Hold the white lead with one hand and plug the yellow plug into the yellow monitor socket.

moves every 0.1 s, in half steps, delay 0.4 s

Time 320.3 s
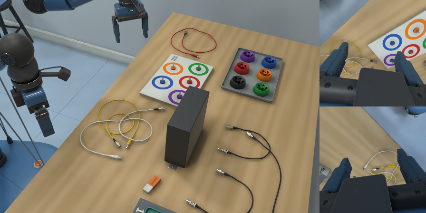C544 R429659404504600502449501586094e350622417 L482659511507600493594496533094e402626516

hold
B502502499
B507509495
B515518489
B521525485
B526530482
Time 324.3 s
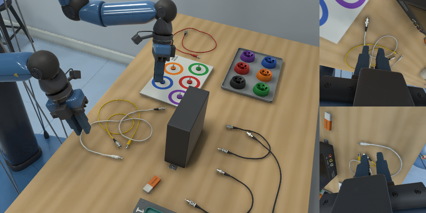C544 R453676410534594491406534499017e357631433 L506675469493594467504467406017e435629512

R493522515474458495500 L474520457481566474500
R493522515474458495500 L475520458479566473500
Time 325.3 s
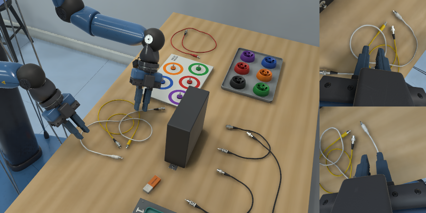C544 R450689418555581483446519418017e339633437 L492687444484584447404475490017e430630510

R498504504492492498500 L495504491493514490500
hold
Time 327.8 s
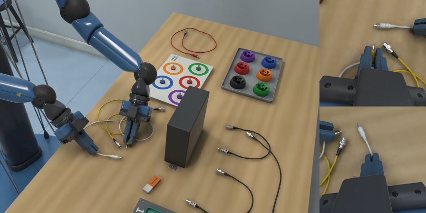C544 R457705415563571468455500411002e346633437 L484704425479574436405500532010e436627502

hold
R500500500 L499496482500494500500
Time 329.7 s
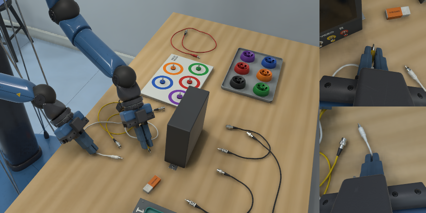C544 R457704414563571469455500411002e346633437 L501700418536576445417500445009e426630503

L499500502500498500500
hold
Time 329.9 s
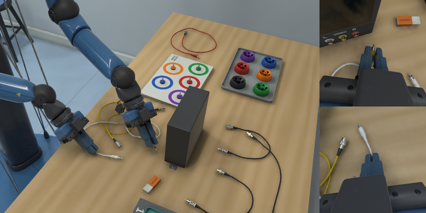C544 R457704414563571469455500411002e346633437 L504699419543575449424500435009e426630503

hold
L507500508502488501500
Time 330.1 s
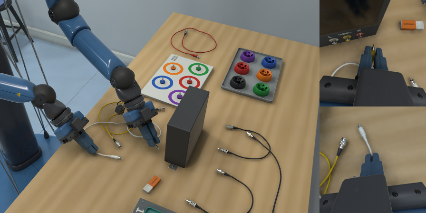C544 R457704414563571469455500411002e346633437 L505699419545574451427500432009e426630503

L514500517502474501500
L516500523502466501500
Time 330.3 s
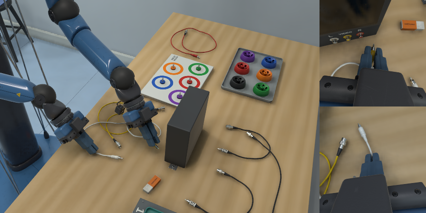C544 R457704414563571469455500411002e346633437 L505699420546574451427500431009e426630503

L519500526502464501500
L518498524500468500500
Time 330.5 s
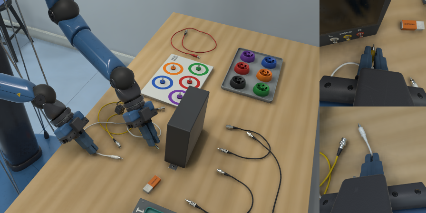C544 R457704415563571469455500411002e346633437 L506699420546574452428500430009e426630503

L513498519500474500500
L509498513501482498500
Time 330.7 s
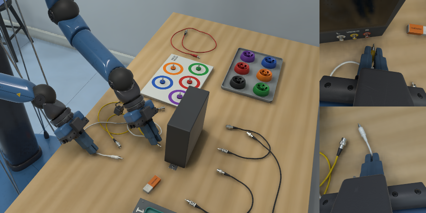C544 R457704414563571469455500411002e346633437 L507699422551575458437500422009e426630503

L507500508501488498500
L510500502500492500500
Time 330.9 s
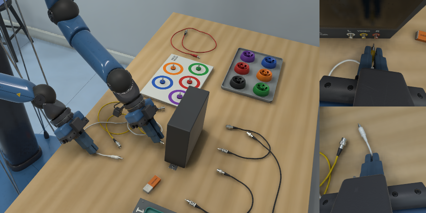C544 R457704414563571469455500411002e346633437 L510699425556575466448500415009e426630502

L512498499500496500500
L507498499500498500500
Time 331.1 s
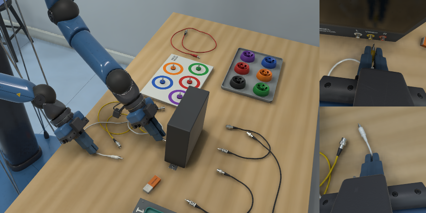C544 R457704414563571469455500411002e346633437 L511699427559575471456500410009e426629501

hold
hold
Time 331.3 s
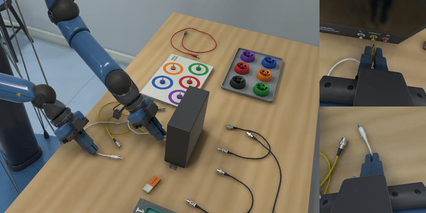C544 R457704415563571469455500411002e346633437 L512699427561575473459500409009e427629501

L503500499
L505500498
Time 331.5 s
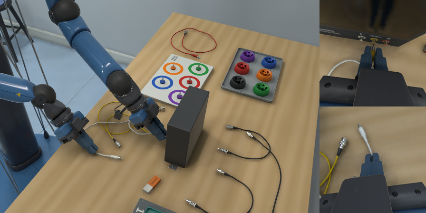C544 R457704414563571469455500411002e346633437 L513699427561575474460500408009e428629500

L506500496
L509500495
L511500494
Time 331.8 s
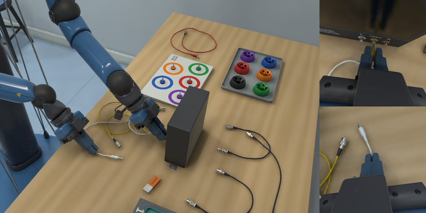C544 R457704414563571469455500411002e346633437 L513699427561575474461500408009e428629499

L513500495
L514498493
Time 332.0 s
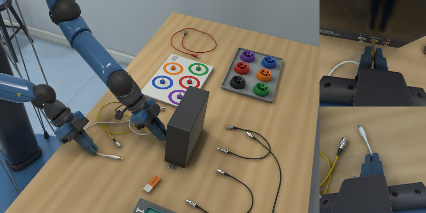C544 R457704415563571469455500411002e346633437 L514699427561575474461500408009e428629499

L519498491
L525500489
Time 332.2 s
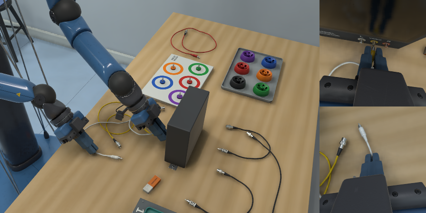C544 R457704415563571469455500411002e346633437 L514699427561575474461500408009e429628498

L527500488
hold
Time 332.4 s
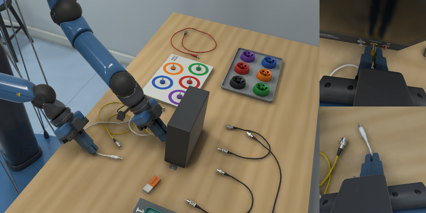C544 R457704415563571469455500411002e346633437 L515699426561575474461500408009e430628498

hold
L511500496
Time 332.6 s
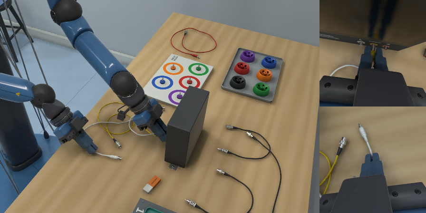C544 R457704415563571469455500411002e346633437 L515699426560576475461501408009e431627497

L505500498
L500500500
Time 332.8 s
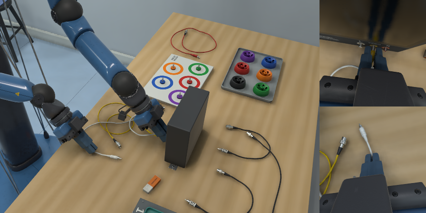C544 R456704415563571469455500411002e346633437 L516699426560576475461501408010e432627496

L497500503
L495500502
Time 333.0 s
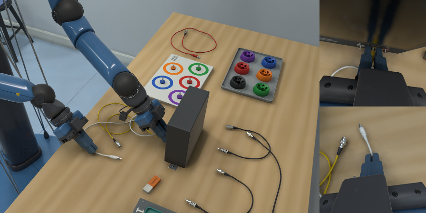C544 R457704415563571469455501411002e346633437 L517699426560576475461501408009e432627496

hold
hold
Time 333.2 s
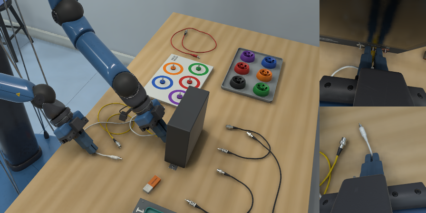C544 R457704415563571469455500411002e346633437 L517699426560576475461500408009e432627496

R498498499500500500516 L497500503500500500517
hold
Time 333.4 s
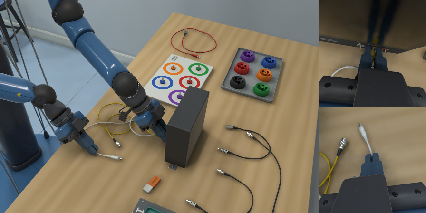C544 R457704414563571469455500411002e346633437 L517699426561575474461500408009e431627497

hold
hold
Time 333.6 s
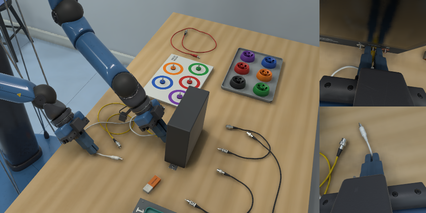C544 R457704414563571469455500411002e346633437 L517699426561575474461500408009e431627497

hold
hold
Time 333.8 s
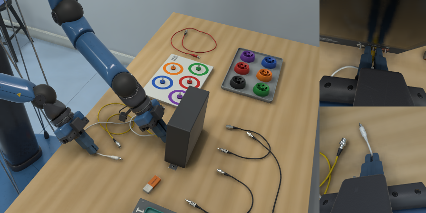C544 R457704414563571469455500411002e346633437 L517699426561575474461500408009e431627497

R499492502 L498490499
R494478504 L493476501
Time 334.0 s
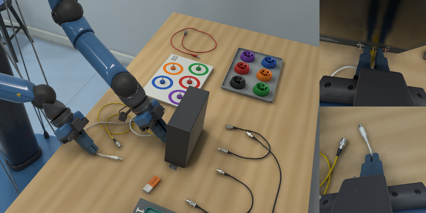C544 R457704414563571469455500411008e346633437 L517699426561575474461500408020e431628497

R486464507 L487464505
R477454511 L475454511
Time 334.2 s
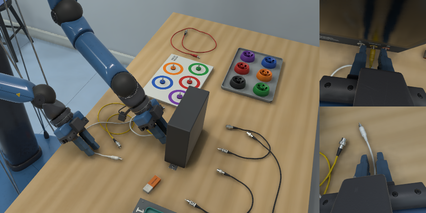C544 R457704414563571469455500411018e346633437 L516699426561575474461500408026e430628497

R468446516 L466446515
R458442520 L456442519
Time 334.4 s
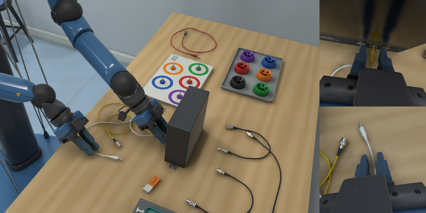C544 R457703414563571469455500411018e345633437 L516698426561575474461500408026e430628497

R455444521 L456444519
R460452519 L462452516
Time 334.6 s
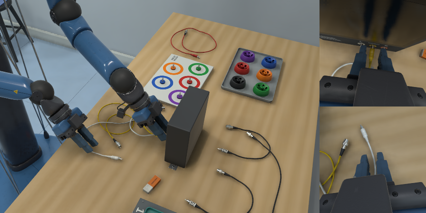C544 R456700415563571469455500411018e343633437 L515695426561575474461500408026e428629499

R474468512 L475468511
R491488505 L489486504
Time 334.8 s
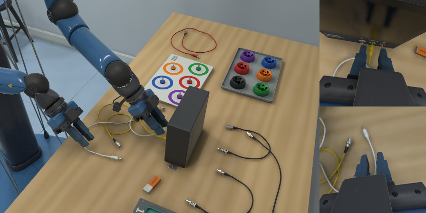C544 R452693417563571469455500411018e338633437 L511688428561575474460500408026e424630503

hold
hold
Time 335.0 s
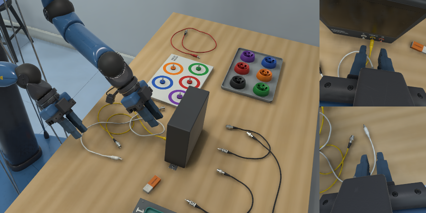C544 R447687419563571469455500411018e331632437 L506682430561575474461500408026e420631508

R500500500
hold
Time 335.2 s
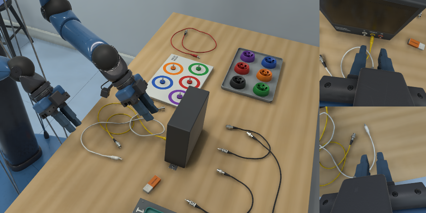C544 R444683421563571469455501411018e328632437 L503678432561575474461500408026e418632510

hold
R497498501
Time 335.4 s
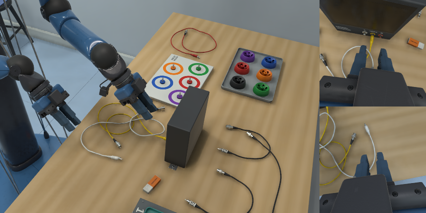C544 R444683421563571469455500411018e327632437 L502678432561575474461500408026e418632510

hold
hold
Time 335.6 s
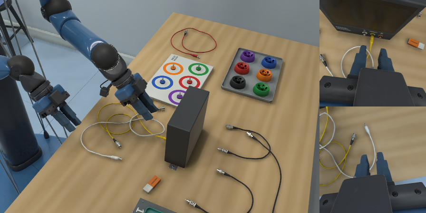C544 R444683421563571469455500411018e327632437 L503678432561575474461500408026e418632510

hold
hold
